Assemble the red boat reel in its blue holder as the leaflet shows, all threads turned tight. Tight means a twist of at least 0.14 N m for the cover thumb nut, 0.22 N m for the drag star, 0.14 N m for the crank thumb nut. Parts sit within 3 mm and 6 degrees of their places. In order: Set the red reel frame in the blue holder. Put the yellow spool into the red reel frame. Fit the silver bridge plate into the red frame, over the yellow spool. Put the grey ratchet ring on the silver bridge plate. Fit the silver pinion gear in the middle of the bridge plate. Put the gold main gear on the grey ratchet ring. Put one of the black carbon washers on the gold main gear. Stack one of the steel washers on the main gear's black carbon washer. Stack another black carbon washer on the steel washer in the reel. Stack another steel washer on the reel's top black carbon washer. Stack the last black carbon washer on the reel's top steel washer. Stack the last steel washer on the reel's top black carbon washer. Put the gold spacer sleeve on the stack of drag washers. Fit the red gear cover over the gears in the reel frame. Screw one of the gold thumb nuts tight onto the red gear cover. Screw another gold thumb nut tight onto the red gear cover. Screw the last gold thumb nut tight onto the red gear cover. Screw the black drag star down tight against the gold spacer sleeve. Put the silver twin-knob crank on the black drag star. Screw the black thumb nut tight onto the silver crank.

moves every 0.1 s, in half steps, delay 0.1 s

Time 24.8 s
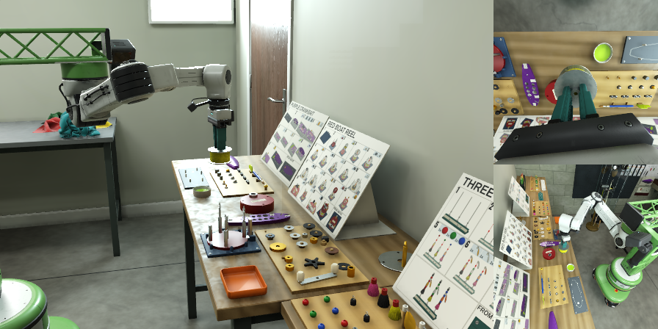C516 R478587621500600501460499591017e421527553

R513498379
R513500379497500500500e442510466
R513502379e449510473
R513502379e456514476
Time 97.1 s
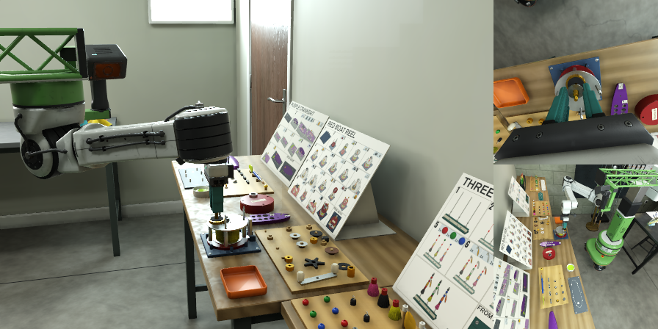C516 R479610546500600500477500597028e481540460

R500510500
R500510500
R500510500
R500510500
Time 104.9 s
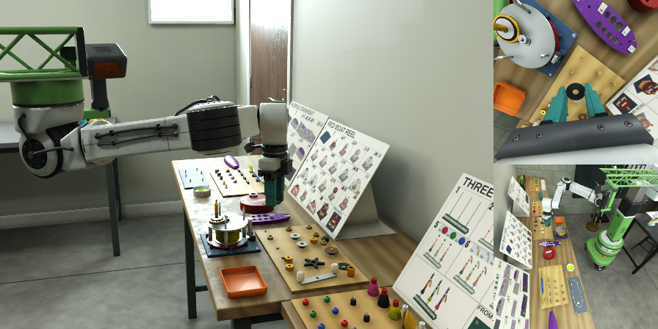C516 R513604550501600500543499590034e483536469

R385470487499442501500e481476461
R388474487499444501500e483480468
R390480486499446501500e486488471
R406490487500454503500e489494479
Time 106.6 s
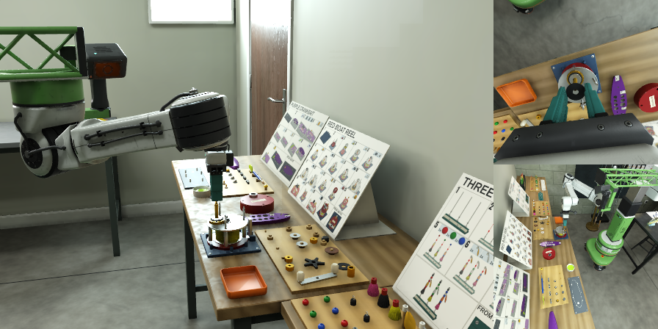C516 R479601546500600500486500599034e479533460

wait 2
R500502500
R500504500
R500508500
R500510500
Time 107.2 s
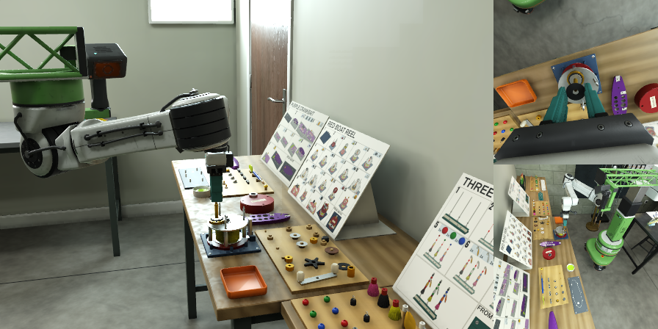C516 R479602546500600500486500599034e479534460

R500510500
R500510500
R499510499
R500510500
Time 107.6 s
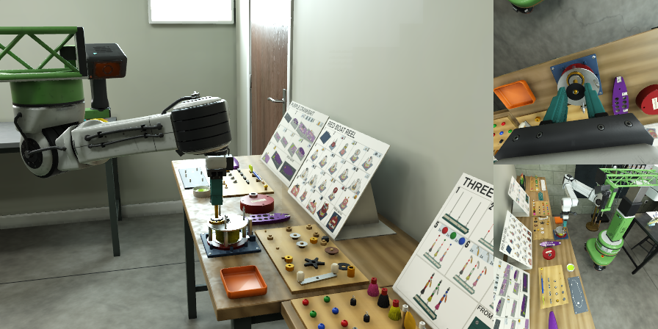C516 R479604546500600500486500599034e480535460

R500510500
R500510500
R499510499
R500512500
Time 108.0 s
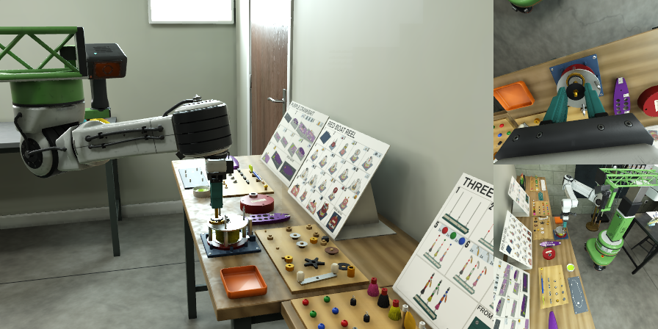C516 R479606546500600500486500599034e480537460

R500512500
R500510500
R500510500
R500510500
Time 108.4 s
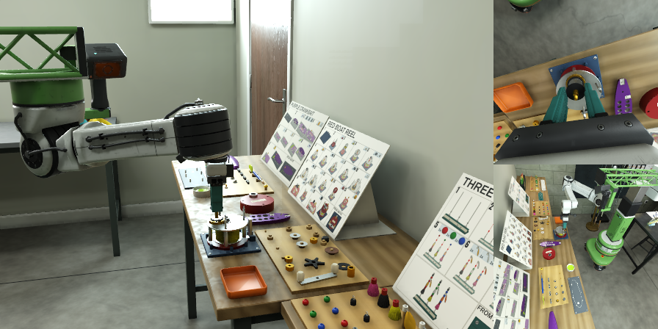C516 R479609546500600500486500599034e481539460

R499510501
R499510501
R500510500
R500510500
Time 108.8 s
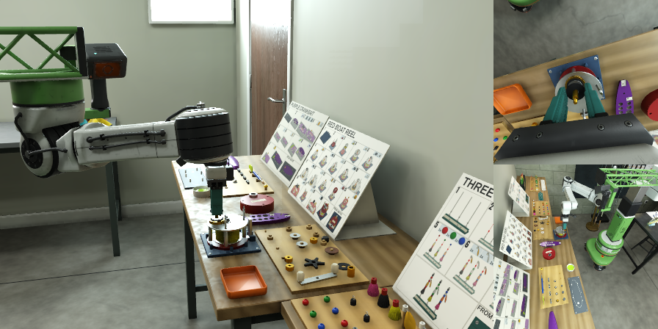C516 R479611546500600500486500599034e481540461

R500510500
R500510500e500498500
R499510499
R499510499
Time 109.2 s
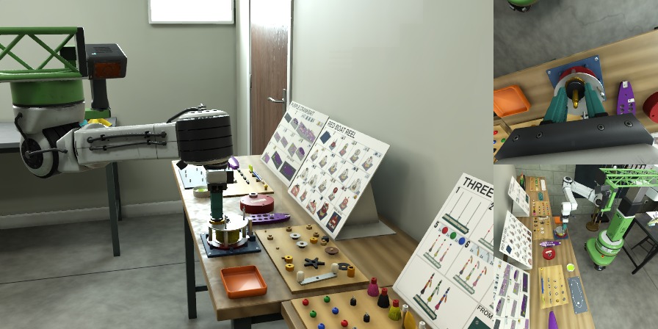C516 R479613546500600500486500599034e481540461

R500512500
R500508500
R500504500
hold
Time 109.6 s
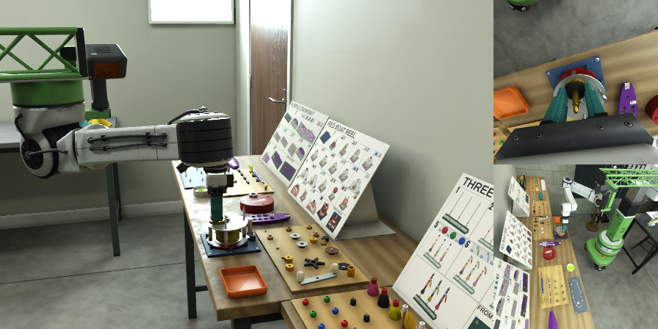C516 R479615546500600500486500599034e481542461

hold
R500498500500500500510
R500498500500500500509
hold
hold
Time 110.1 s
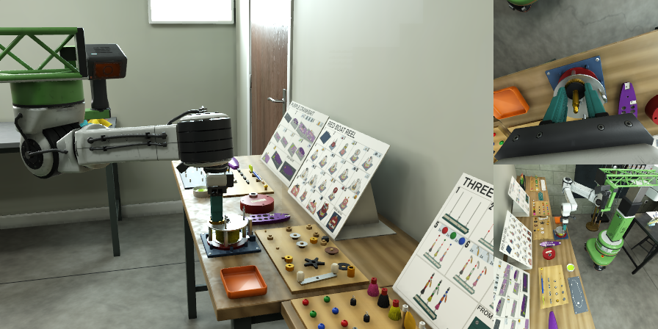C516 R479615546500600500486500599043e481542461

hold
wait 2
R500498500
R500494500
R500474500
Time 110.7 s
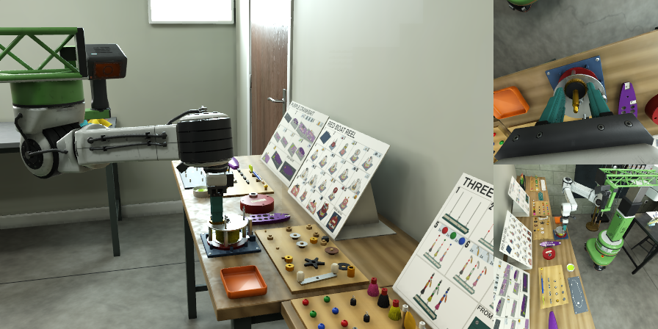C516 R479615546500600500486500599043e481541461

R500450500
R499430499
R503424500
R523442502
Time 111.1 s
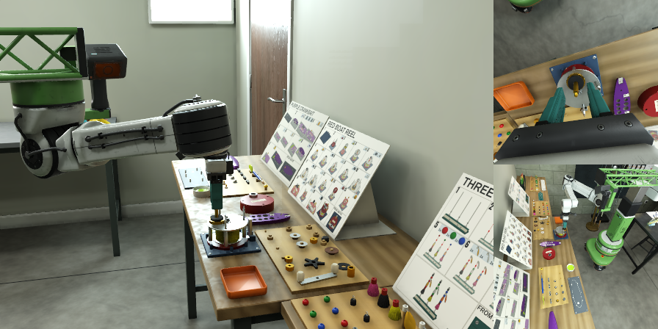C516 R479604546500600500486500599043e480536460

R548470504e499482507
R577502508500498500500
R600522510
R608538509500496500500
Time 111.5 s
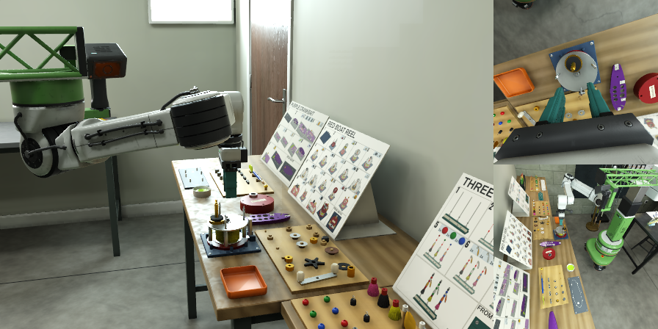C516 R494600547500600500486500599043e481535462

R609544508e520536535
R608552509e519534536
R605556509500498497500
R601560508
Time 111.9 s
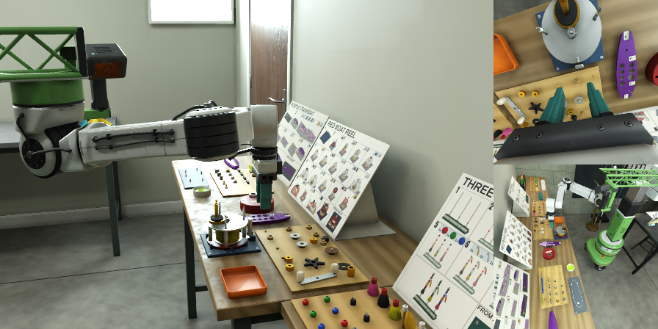C516 R514609549499600500484500599043e484540468

R592562509500496497500
R572556507
R548544506
R527530503
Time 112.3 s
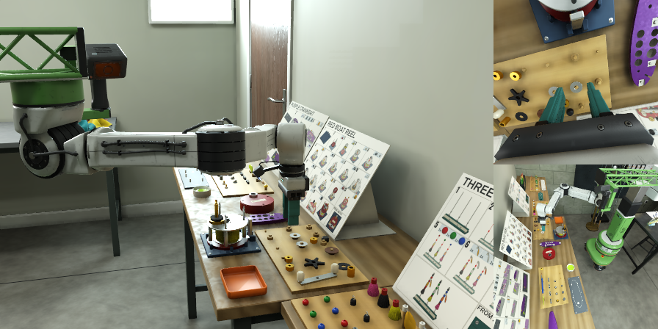C516 R531621551500600500482500598043e487550476

R511518499e502504507
R503508500500500500500
hold
hold
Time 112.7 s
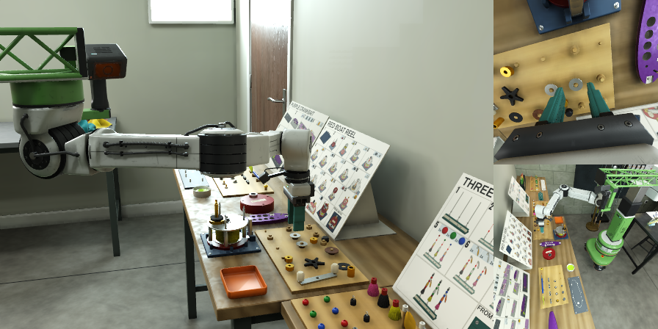C516 R533624551500600500482500598043e488552479

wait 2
R499518499
R497534500
R499536501
R499524501
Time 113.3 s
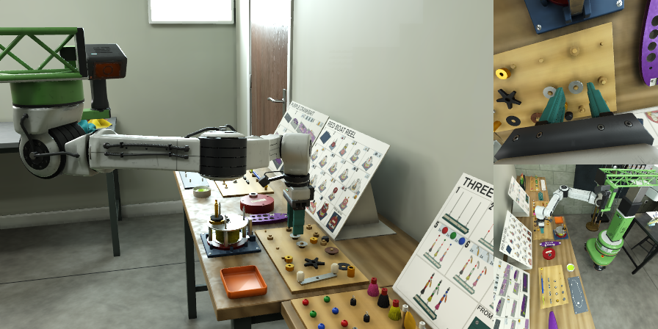C516 R533628551500600500482500598043e488555479

R500514500
hold
hold
hold
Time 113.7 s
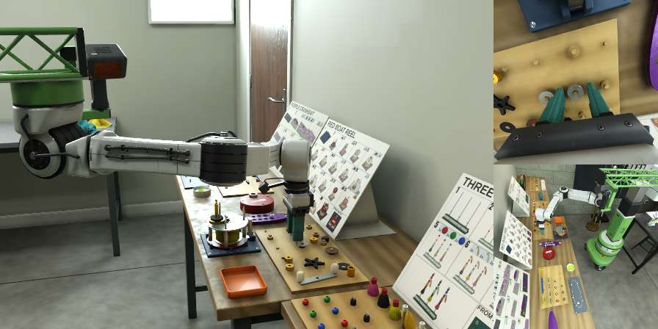C516 R533631551500600500482500598043e488557479

R500498500500500500460
R500498500500500500460
R500498500500500500460
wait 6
R499500499500500500465
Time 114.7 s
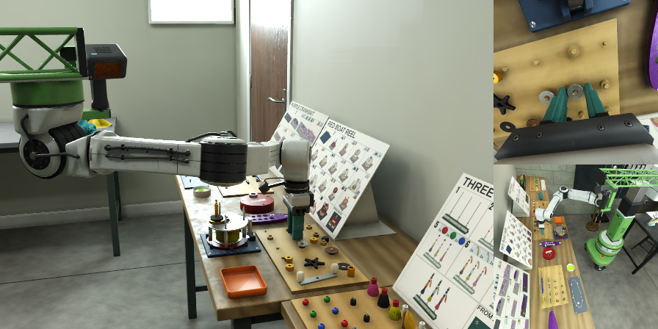C516 R533631551500600500482500598029e488557479

hold
hold
R499488501
R497466500
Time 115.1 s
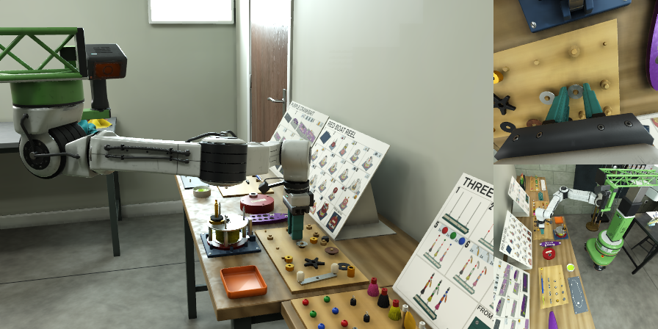C516 R533631551500600500482500598028e488557479

R484440499
R460422496500498500500e492446471
R435416494e487436461
R416422491500498500500
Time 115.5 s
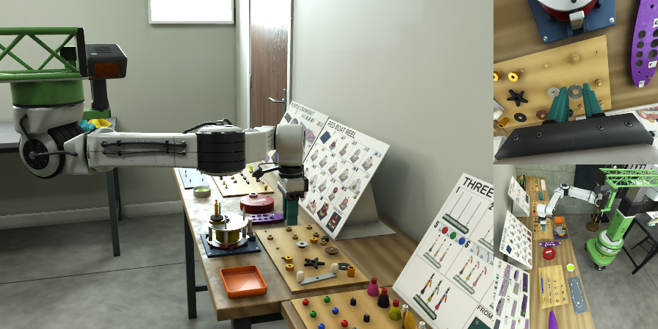C516 R525616550501600500481500598028e486547474

R406434490499498501500
R400440490500498503500
R396446492500496503500e481460464
R393454489e480456468
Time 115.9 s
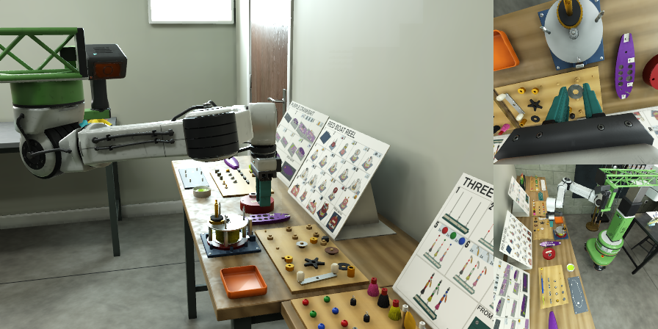C516 R505603548501600500479500598028e482538465

R391462489499498501500
R391474489499498501500
R406488493
R433508493500498503500
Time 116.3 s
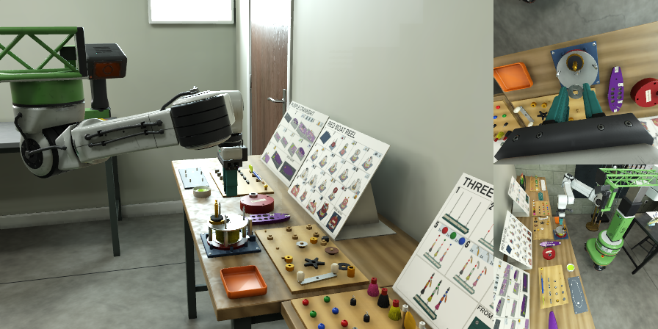C516 R484598546501600500478501597028e479532461

R462518497
R482518499
R494512500
hold
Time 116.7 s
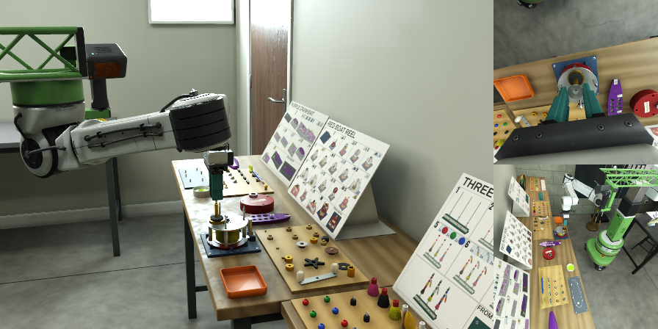C516 R479601546500600500477500597028e479534460

hold
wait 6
R501502501
R501504501e500496503
R499508501
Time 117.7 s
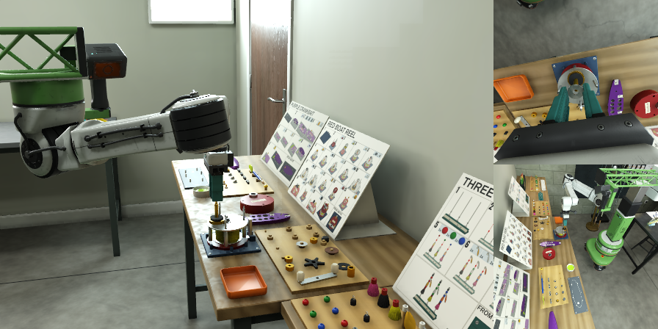C516 R479602546500600500477500597028e480534460

R500510500
R500512500
R500510500
R499510499
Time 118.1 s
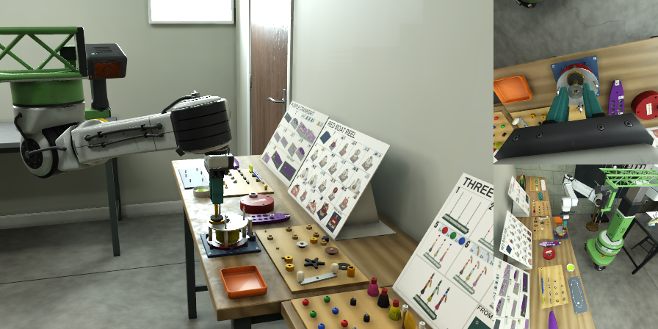C516 R479604546500600500477500597028e480535461

R499510499
R500510500
R500510500
R500512500
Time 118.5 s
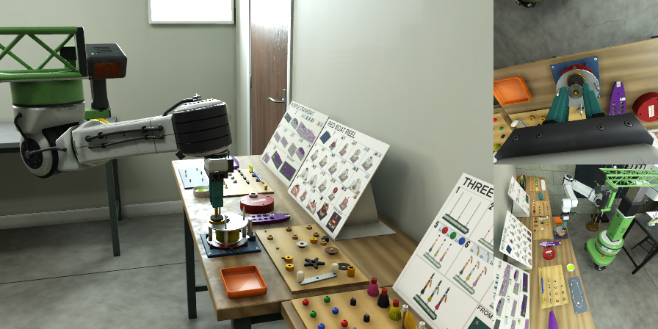C516 R479606546500600500477500597028e480537461

R500512500
R500510500
R500510500
R500510500
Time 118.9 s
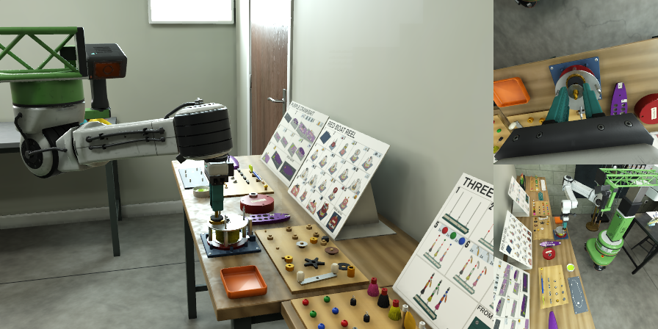C516 R479608546500600500477500597028e481538461

R500510500
R500510500
R500512500
R500512500
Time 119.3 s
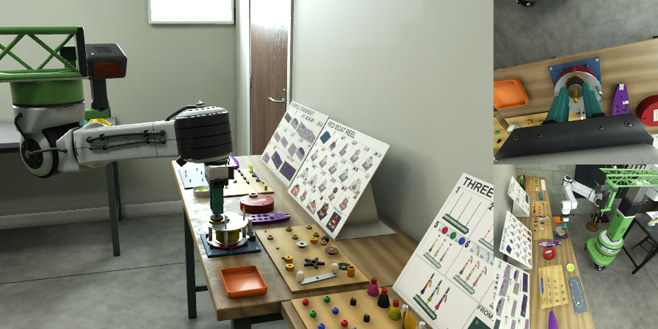C516 R479611546500600500477500597028e481540461

R500510500
R500510500
R500510500
R500510500
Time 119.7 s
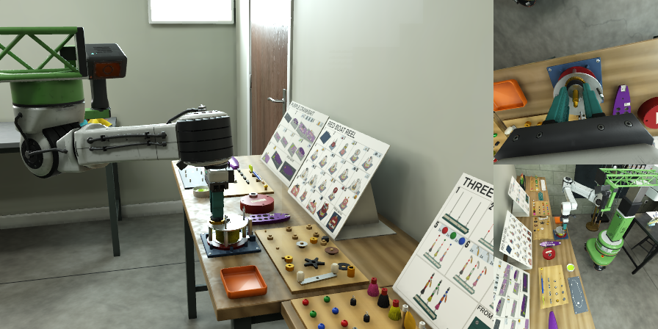C516 R479613546500600500477500597028e481542461

R500508500
hold
hold
R500500500500500500516
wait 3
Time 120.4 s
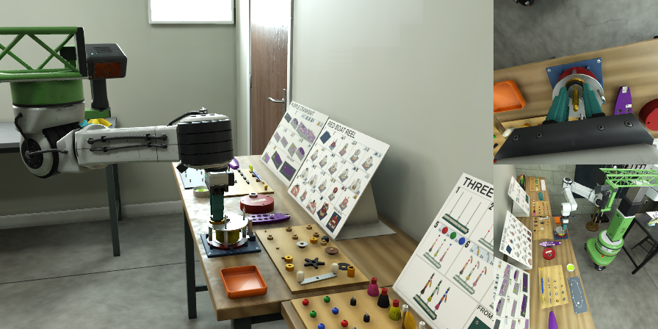C516 R479615546500600500477500597028e481542461

hold
hold
hold
hold
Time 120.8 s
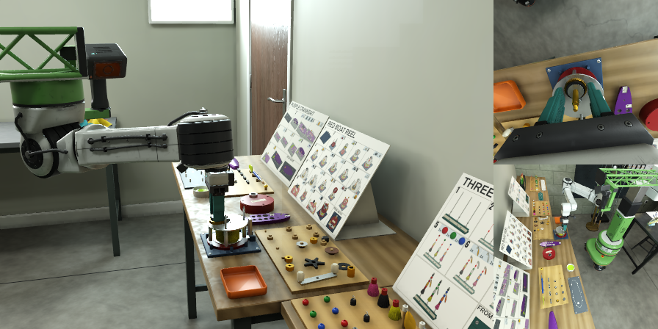C516 R479615546500600500477500597044e481543461

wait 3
R500498500
R500492500
R499472499e496476499
R499448499e493462499
R500426500e490454496
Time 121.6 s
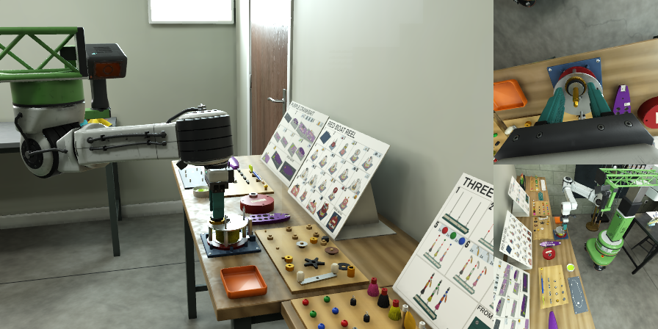C516 R479611546500600500477500597044e481541461

R508420497500498500500e485450492
R533438484500490500500
R561464472500484500500
R589492459500478500500
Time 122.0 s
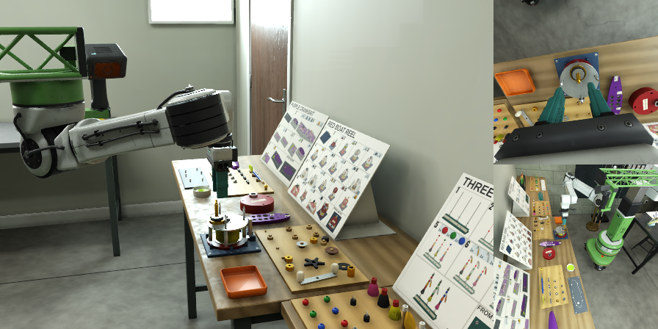C516 R486597543500600500471500596044e478532457

R604510451500474500500
R610524448500472500500
R611528450499472499500e499532486
R610534451499472499500e503530494
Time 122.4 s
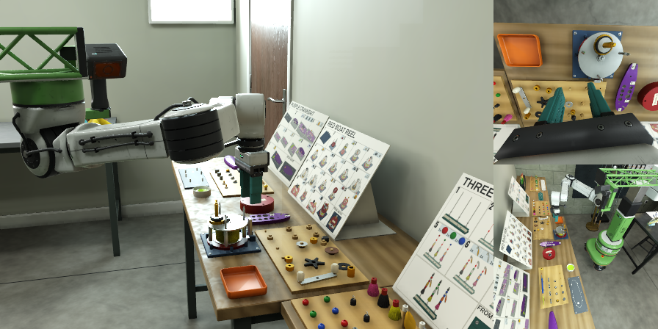C516 R508600533499600500453500588044e477539453

R608538450500472497500e504530498
R608542450500472497500e509532508
R607544451500472497500
R605548453499474499500
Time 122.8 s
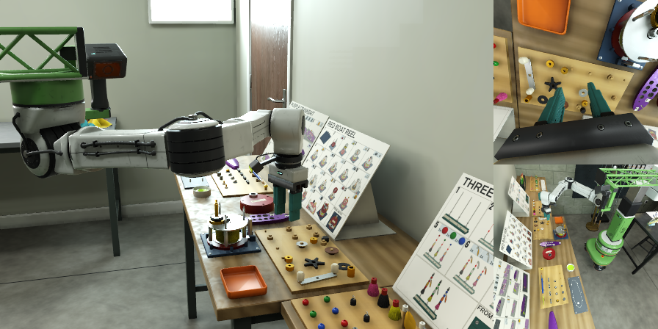C516 R530608523500600500437500577044e478546454

R605550453499474499500
R604552454500474497500
R596554458500476497500e522532544
R575550466500480497500
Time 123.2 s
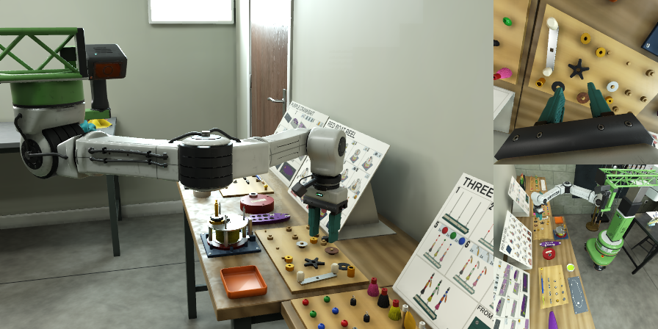C516 R549618514500600500425499566044e481552459

R553540478499486499500
R529530486499492499500
R514518497
R504508498
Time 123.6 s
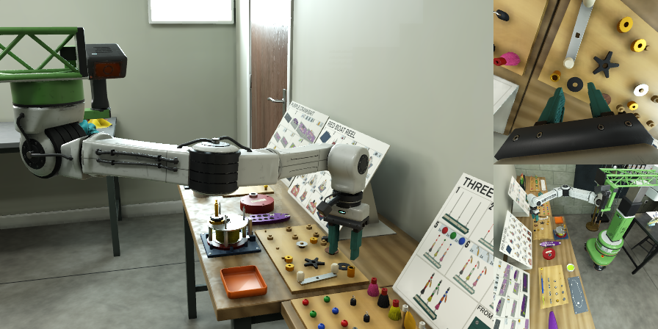C516 R559626509500600500420500559044e484558467

hold
hold
hold
hold
R499518501
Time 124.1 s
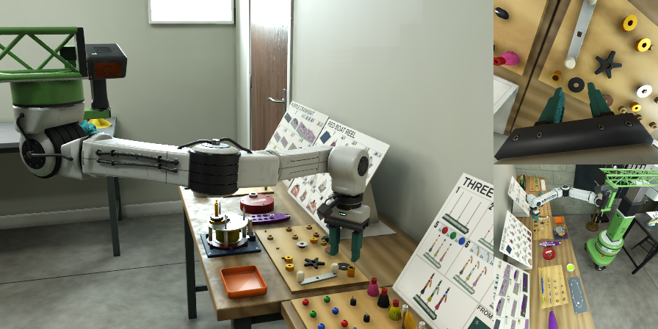C516 R559626509500600500420500559044e484558467

R497534503
R497538503
R500524500
R500514500
